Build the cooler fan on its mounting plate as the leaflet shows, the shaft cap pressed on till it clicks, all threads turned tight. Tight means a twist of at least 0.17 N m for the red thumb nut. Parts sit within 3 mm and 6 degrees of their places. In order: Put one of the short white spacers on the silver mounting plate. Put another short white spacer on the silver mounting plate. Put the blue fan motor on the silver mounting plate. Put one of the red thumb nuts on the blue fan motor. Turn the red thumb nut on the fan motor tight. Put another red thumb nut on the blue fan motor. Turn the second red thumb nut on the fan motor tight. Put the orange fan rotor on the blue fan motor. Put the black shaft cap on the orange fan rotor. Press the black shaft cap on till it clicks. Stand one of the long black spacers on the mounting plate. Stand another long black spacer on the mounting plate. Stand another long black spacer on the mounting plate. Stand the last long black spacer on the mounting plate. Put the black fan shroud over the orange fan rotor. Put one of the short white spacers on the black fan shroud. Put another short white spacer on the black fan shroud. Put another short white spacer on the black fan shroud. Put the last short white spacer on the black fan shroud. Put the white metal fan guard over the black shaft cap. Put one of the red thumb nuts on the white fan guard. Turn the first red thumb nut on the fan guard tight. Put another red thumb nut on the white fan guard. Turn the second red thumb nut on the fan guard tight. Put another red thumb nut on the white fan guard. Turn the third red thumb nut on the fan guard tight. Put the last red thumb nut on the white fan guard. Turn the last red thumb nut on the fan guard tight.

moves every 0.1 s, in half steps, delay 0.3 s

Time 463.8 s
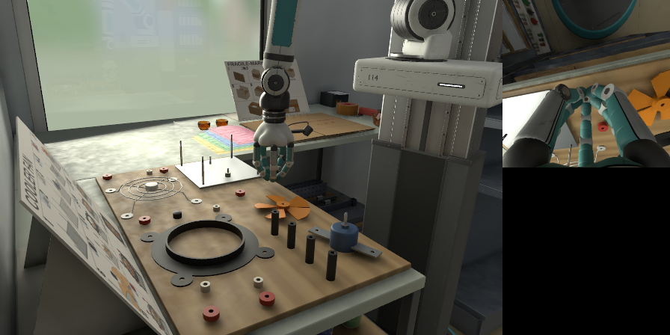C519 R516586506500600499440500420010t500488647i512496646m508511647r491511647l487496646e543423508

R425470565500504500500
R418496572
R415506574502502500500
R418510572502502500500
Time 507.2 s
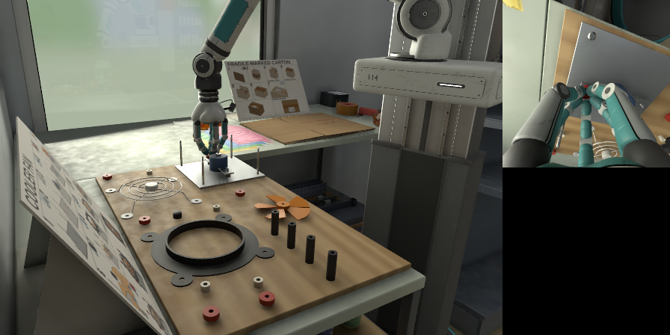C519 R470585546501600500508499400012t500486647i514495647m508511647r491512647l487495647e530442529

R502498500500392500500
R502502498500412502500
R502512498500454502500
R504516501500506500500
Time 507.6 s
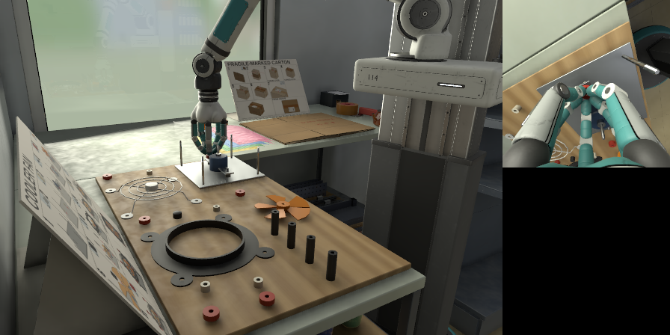C519 R469585546501600500577499436012t500486647i514495647m508511647r491512647l487495647e530442530

R502512500500560500500
R500510500500596500500m501502501
R500510498500608500500
R500510498500610500500t500499500m501503502
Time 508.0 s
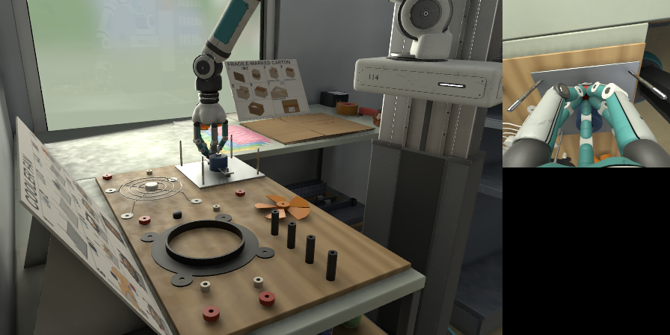C519 R470586546500600500578500437011t500486647i514495647m508510645r491512647l486496647e529443530

R502510500500610500500m501503502
R502510500500610500500m501504503
R502510500500610500500
R502510500500610500500m501505503
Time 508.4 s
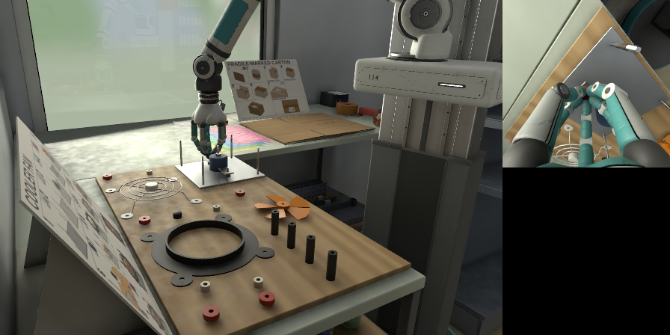C519 R470586546500600499511499401011t500486646i514495647m508510645r491512647l487496647e529443530

R502510500500610498500
R502510500500610498500m501506504
R502510500500610500500t500499501i499501499
R504510501502610500500m501507504
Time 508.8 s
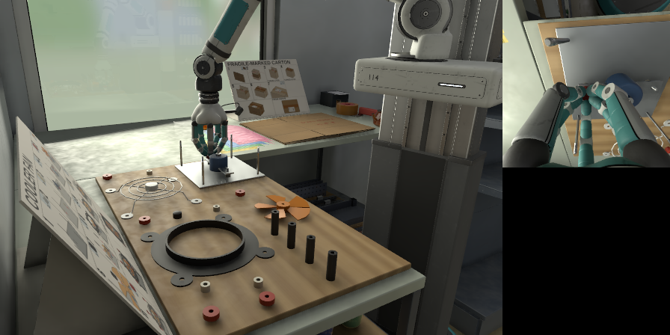C519 R469586545500600499437499422011t500486646i514495647m508509645r491512647l487495647e529443530

R504510501500612498500l500501500
R504510501500612498500m502508504
R504510501500610498500m502509504
R504510501500610498500
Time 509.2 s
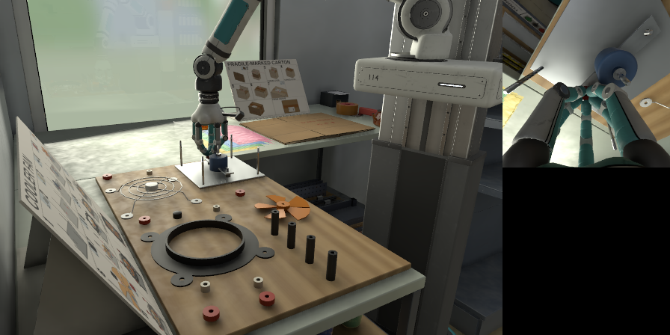C519 R469586545499600500400499491011t500486647i513496646m507509645r491512647l486495647e529443530

R504510501500610500500t500499500m503510505
R504510499500610500500
R504510499500610498500m503511505
R504510501498610498500
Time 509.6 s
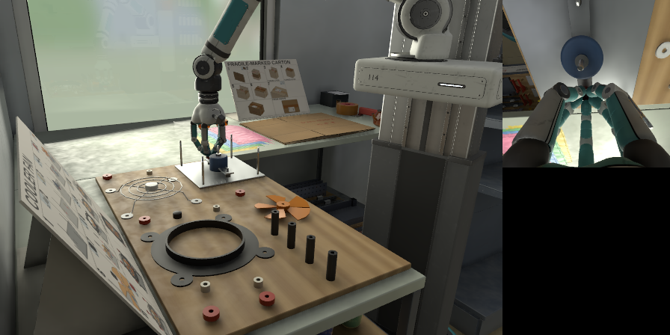C519 R469586546499600500423500564011t500486647i513496646m507509645r491512647l486495647e529443530

R504510501498610500500t500501500m504511505
R504510499500610500500i500500501
R504510499500610498500m505511506
R504510499498610498500m505511506l502499500
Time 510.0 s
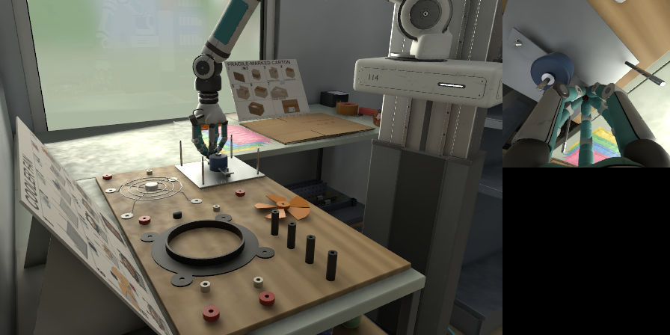C519 R469586546499600500492500600012t500485647i513496646m507510646r491512647l486496647e529443530

R506510499498610500500m506511506l502499500
R506510499498612500500r501498499l501499499
R506510499498612498500m506512505l501500499
R504510499498610498500m506512505
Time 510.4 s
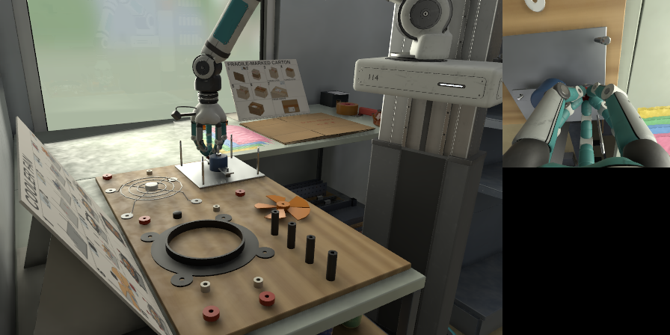C519 R469586546500600500557500582012t500486647i513496647m507511646r491513647l486496647e529443530

R505510497500602500500m507512505
R505510497500566500500l499500500
Rm506511506
R506510499498508500500m506511506r501497499
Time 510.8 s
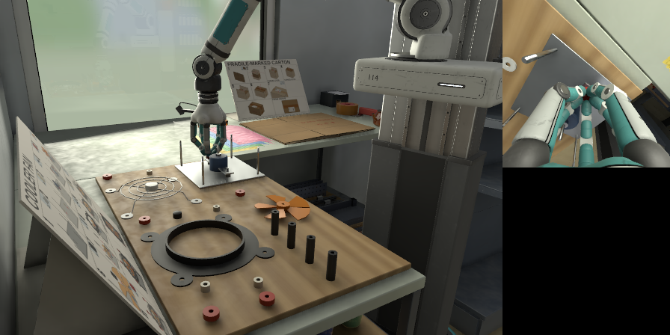C519 R469586546500600500599500517013t500486647i513496647m508511646r491513647l487495646e529443530

hold
hold
R504510499
R504508499
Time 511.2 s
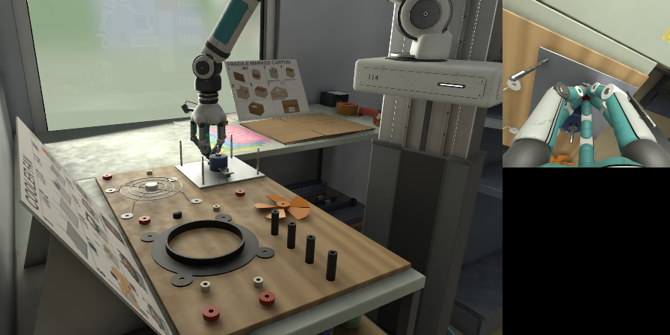C519 R469586546500600500600500497013t500486647i513496647m508511646r491512647l486495646e529443530

R504500499
R504492499500494500500m506512506r501497498
R504492499500456500500m504507504
R502492498500416500500m497494497r500501500
R504496499500398500500m495491495
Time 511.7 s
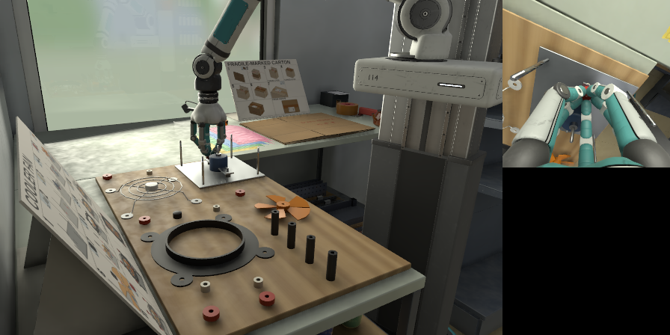C519 R469586546500600500600500499018t500486647i513496647m513520651r492510646l486495646e530442529

R502496500500394502500m496492496
R502498500500392502500m498496498
R502498500500392500500m499498499
R504498501500392500500
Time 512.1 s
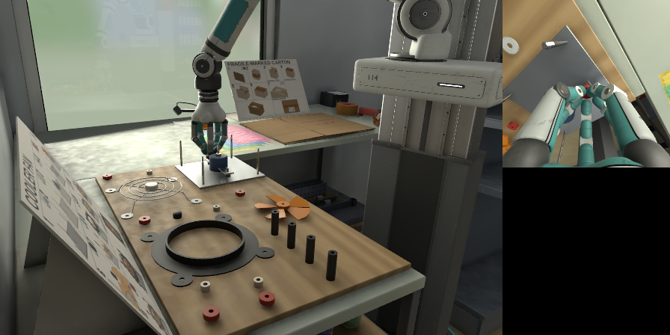C519 R469585545500600500578500562013t500486647i513496647m509514648r492511646l486495646e530442529

R502498500500392500500
R502498498500394500500
R502498498500394500500
R504498501500392500500
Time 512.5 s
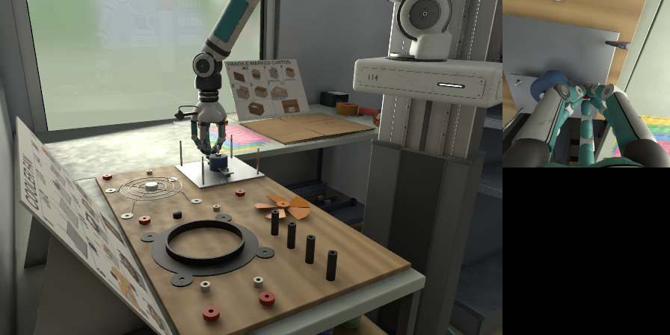C519 R469585546500600500510500599012t500486647i513496647m509512647r492511646l486495646e530442529

R502498500500392500500
R502498500500392500500
R502498498500392500500
R502498498500392500500
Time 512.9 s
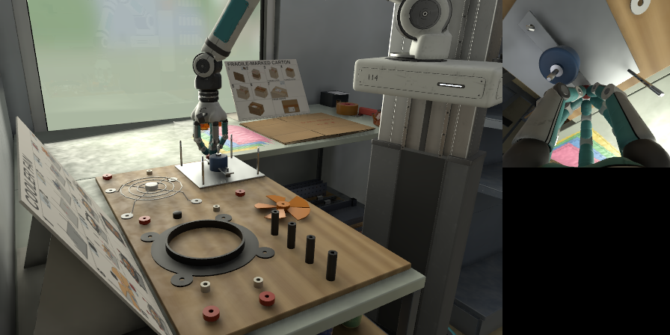C519 R469585546500600500436500577012t500486647i513496647m509512647r492511646l486495646e530442529

R502498498500394500500
R502498500500394500500
R504498501500392500500
R504498501500392500500
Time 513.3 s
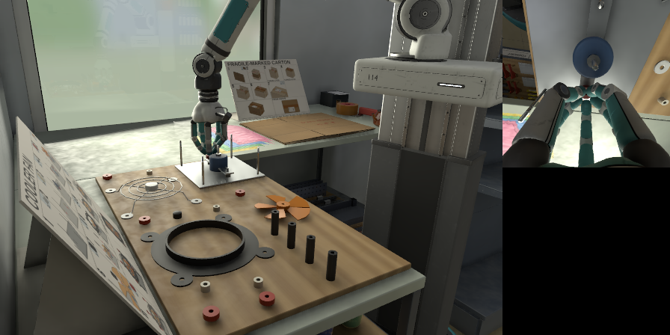C519 R469585545500600500402500519012t500486647i513496647m509512647r492511646l486495646e530442529

R502498500500392502500
R502498498500392502500
R502498498500392500500
R502498498500392500500
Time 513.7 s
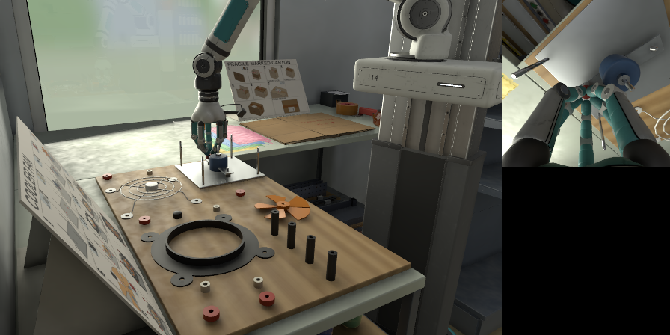C519 R469585546500600500424500435012t500486647i513496647m509512647r492511646l486495646e530442529

R502498500500394500500
R504498501500394500500
R504498501500392500500
R502498498500392500500
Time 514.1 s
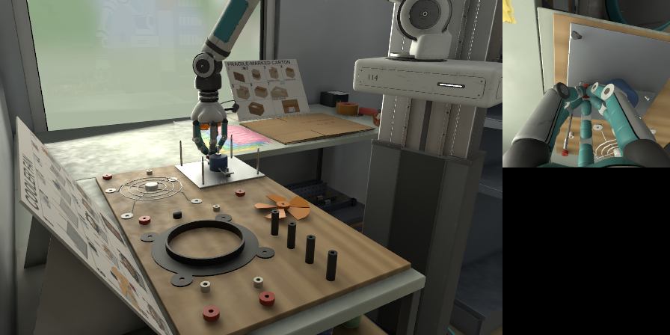C519 R469585545500600500483500401012t500486647i513496647m509512647r492511646l486495646e530442529

R502496498500392502500
R502498500500394502500
R502504500500420500500
R502516500500462500500
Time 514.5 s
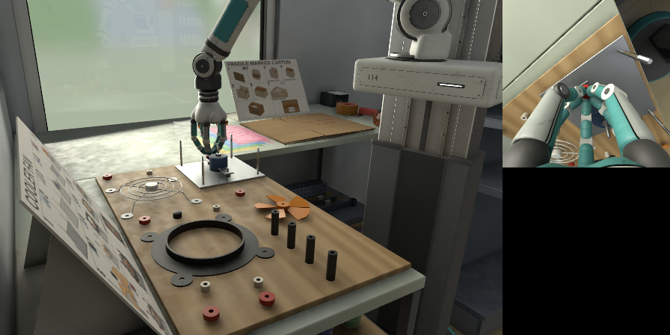C519 R470585545500600500566500425012t500486647i513496647m509512647r492511646l486495646e530442529

R502516498500518500500
R504512499500568500500
R503512496500596500500i502499501
R503512496500606500500i503499501r498501501
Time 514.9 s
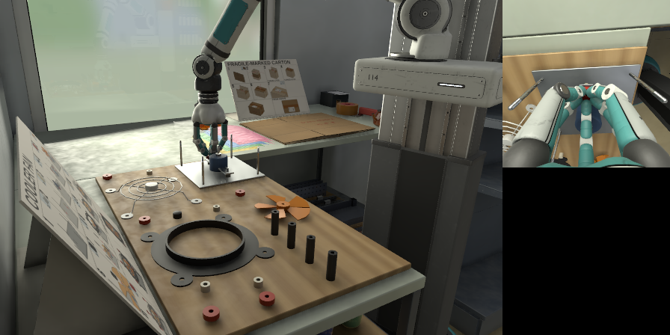C519 R469586546500600500587500451012t500486647i512497646m509512647r492511646l486495646e530443530

R503510496500608500500
R502510498500608500500i503499502
R502510498498606500500r497501502
R502510498498606500500i504500502
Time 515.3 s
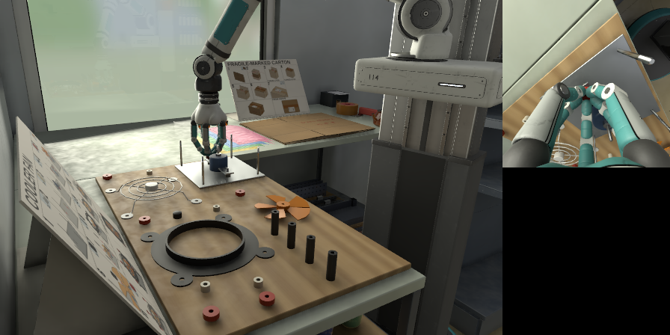C519 R470587546500600500528500404011t500486647i512495645m509512647r493511645l486495646e529443530

R502510498500608500500i504500503r497502503
R502510498500608500500r496502503
R502510498500606500500i505500503r496503503
R502510500500606500500
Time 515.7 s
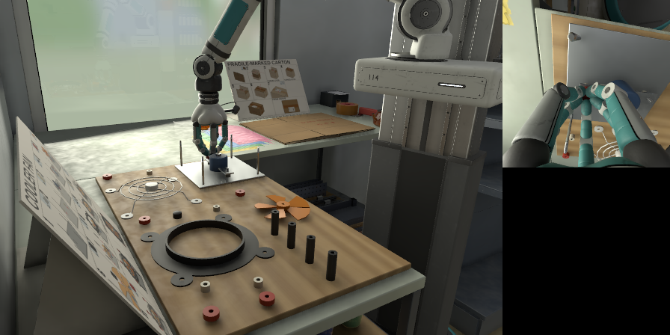C519 R470587546500600500454500411011t500486647i512495645m509512647r493510645l486495646e529443530

R502510500500608500500i506501503r495504503
R502510498500608500500
R502510498500608500500
R502510498498606500500r494504504
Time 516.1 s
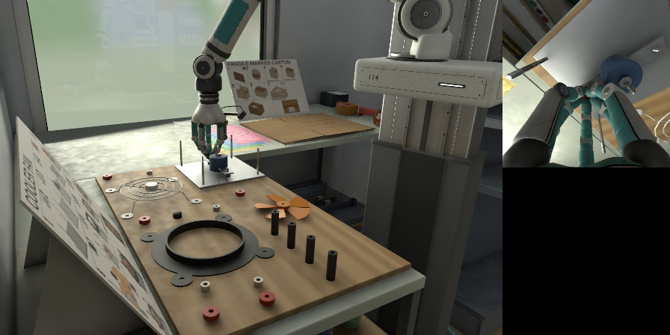C519 R469586546500600500405500468011t500486647i512495646m509512647r493510646l486495646e529443530

R506510501498606498500i499500499r492504504
R506510501498608498500i497500498l502500500
R508510499500608498500t500499500r489504505
R509510497500608500500l504499499
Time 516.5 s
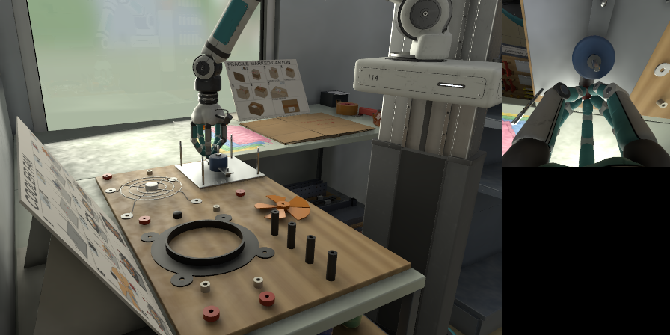C519 R469587546499600500410499543011t500486647i517496648m509512647r496511645l484496647e529443530

R507510497498608500500i499500500r488504505
R507510497498608500500r488504505
R507510497498608498500r487504505l505496499
R507510495498606498500r486504505
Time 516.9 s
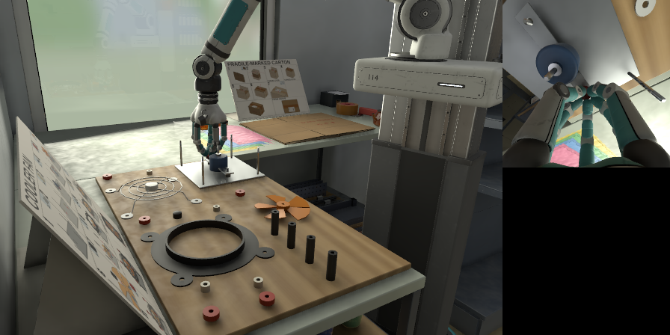C519 R469586546499600500465499594012t500485647i514496647m510512647r495511646l484498647e529443530

R507510495498580500500r486505505l507495498
R505510495500540500500r486505505
Rr486505505l506495498
Rr486505505l506496498
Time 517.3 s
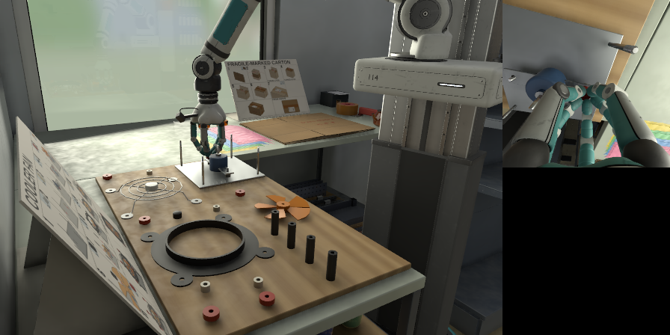C519 R469586546500600500533500594012t500485647i514496647m509512647r494511646l485498647e529443530

Rr485506505
R505506495t500497500i503499500m502503500r483509504l502496497
R505498495t500493500i507497500m504506500r480513504l497495497
R507494497498474500500t500493500i507497500m504506500r479514503l495496497
R502492500498432502500r501504499l492500501
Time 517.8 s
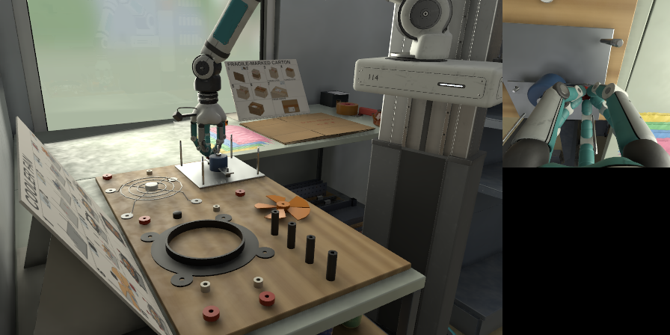C519 R469586546500600501537499593013t500485647i514496647m509512647r493511646l486494647e529443529

R504498501494430499500r510498497l494502502
R502504502486460496500r511495498
R499510504481484491500r507496498l498502501
R499512504477490490500
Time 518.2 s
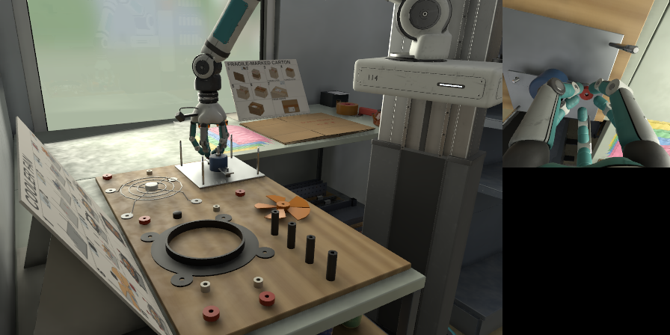C519 R469586545500600499508501600034t500478647i521493647m513518647r477523649l481491645e530443530

R500512502483486493500
R502508500492478501500
R504504499497480504500
R504500499500490502500
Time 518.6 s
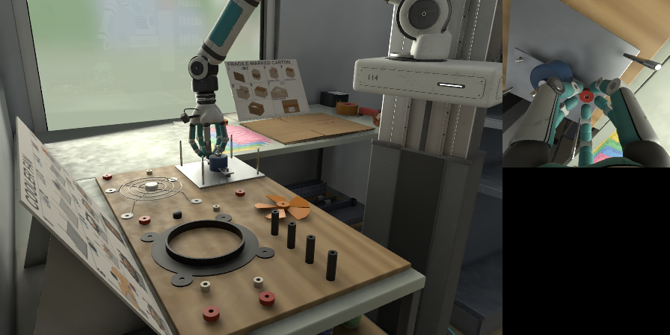C519 R469588546507599486494514599029t500478647i521493647m513518647r486518647l478493646e527449534

R502498500
Rm500499500
Rt500504500i496502500m498497500r502497500l503501500
Rt500505500i495502500m497496500r504494500l506502500
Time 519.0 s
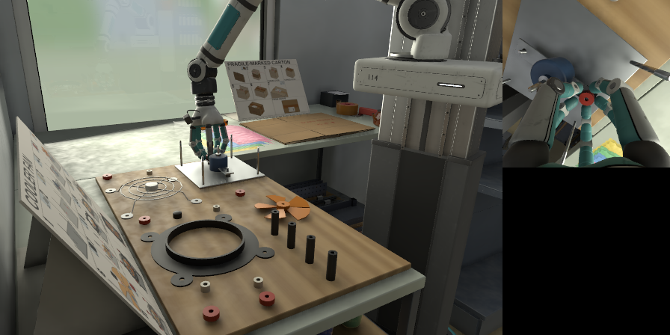C519 R470589546508599485483516597029t500478647i521493647m513518647r487518646l478493646e527450535

Rt500505500i495502500m497496500r503496500l504501500
Rt500505500i494502500m497495500r500501500l505501500
Rt500504498i494502497m496495497r505495497l505501498
Rt500510494i485505491m491488491r511487491l514504492
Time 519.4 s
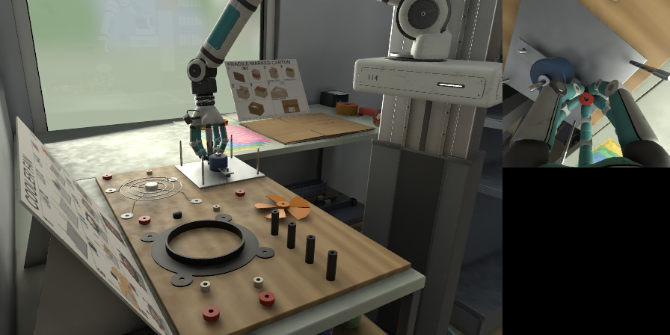C519 R469589546508599485483516597022t500482647i518494647m511515647r488516648l482494647e527450535

Rt500515490i478507485m486481485r516480485l522507486
Rt500512492i482506488m488484488r514484488l517506489
R502498500500504500500t500514492i481507487m487482487r516483487l519506488
R502498500500514498500t500515491i479508485m485480484r518482485l521506486
R502498500501520496500t500517490i476509484m484479482r519481483l523507484
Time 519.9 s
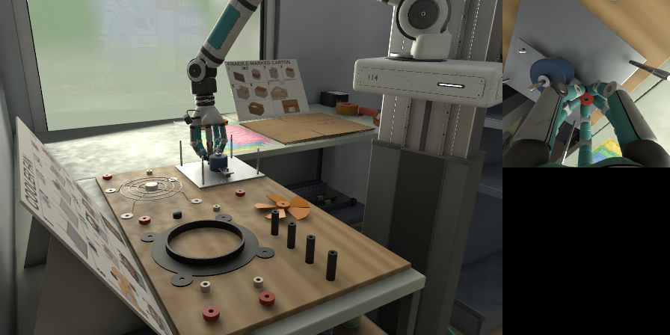C519 R469589546508599485483516597020t500483646i516494647m511515647r487514647l483495646e527450535

R502498500499522496500l523506484
R502498500499522496500m482480483l523505485
R502498500501522496500m482481483l524503485
R502496500501522496500t500514492i480510487m483485487r514483487l520501488
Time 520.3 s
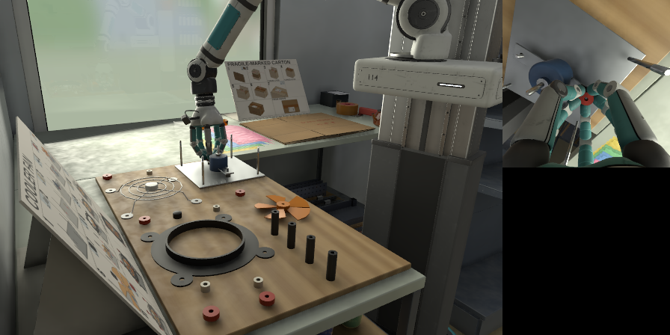C519 R469589546508599486494515599019t500483646i516493646m512513647r488514647l483497646e527450535

R502496500501522496500t500516491i478511485m481484485r514481485l523501486
R500498500501524496500t500517490i477512483m480483484r514480484l524500485
R502498500501524496500m480484484
R502496500501524496500l525499485
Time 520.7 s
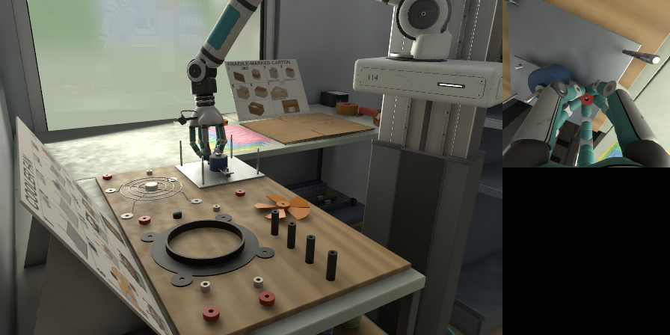C519 R470589546508599485509514599018t500483646i516493646m513512646r491514646l483497646e527450535

R502496500503522496500
R502498500503524496500i477513484m478485484r513480485l525498485
R502496500501524496500
R502496500501518496500i478515483r512480485l526497484
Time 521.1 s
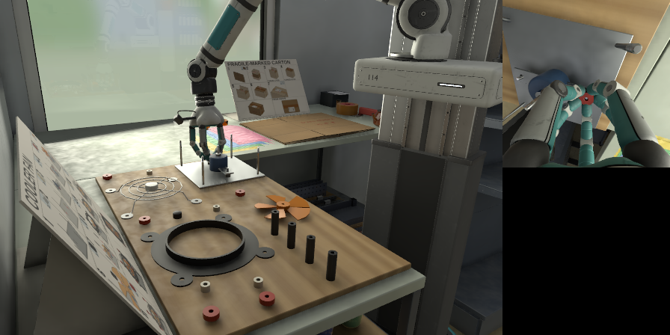C519 R469590546508598485527513595018t500483646i516493646m513512646r491514646l483497646e527450535

Ri478516483m476486483
hold
Ri479517483m475487483r511479485l524501485
Rt500516491i479516484m476486484r511480486l522503486
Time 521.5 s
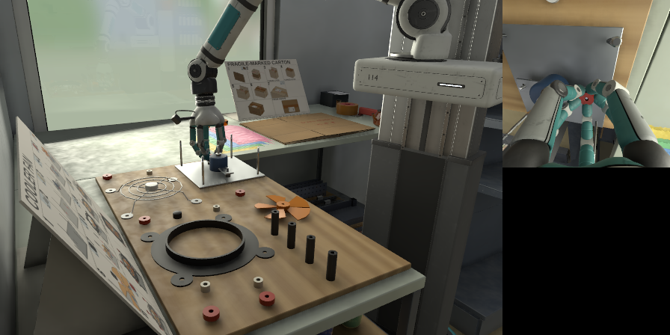C519 R469589546508599485539511591018t500484646i515491646m514511646r491515646l484494646e527450535

Rt500508496i489507494m490492494r505490494l511501494
R502498500t500499500i500499500m500499500r501500500l501500500
Rm500501500r500501500l499500500
Ri501500500m501501500
Rt500500499r499500499l500499499
R502498498500502500500t500499499i502500499m501502499r499501499l500499499
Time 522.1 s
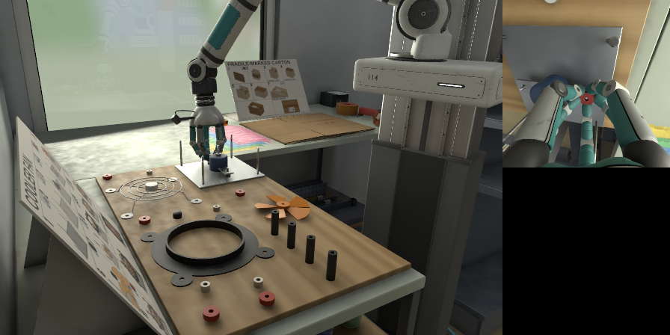C519 R469589546508599485539511591019t500483646i516491647m514512646r491515647l484494646e527450535

Rt500498499i503499499r498502499l498498499
Rt500498500m501502500l498497499
Rr499501500
Rl498497500
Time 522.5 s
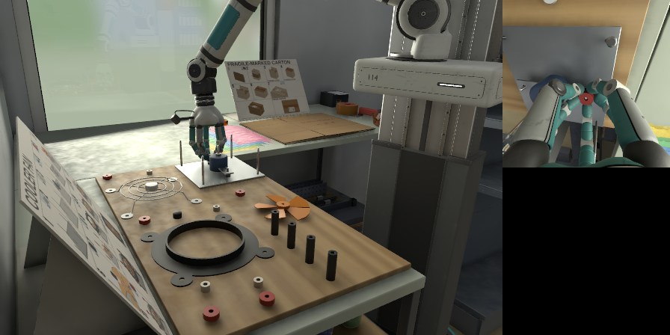C519 R469589546508598485540511591024t500480646i518491646m515513646r490517646l482494646e527450535

R502498498499480504500l498496500
R502498498497448508500
R504498499494428511500l499497501
R502498498492422513500i500501500m500502500l500501501
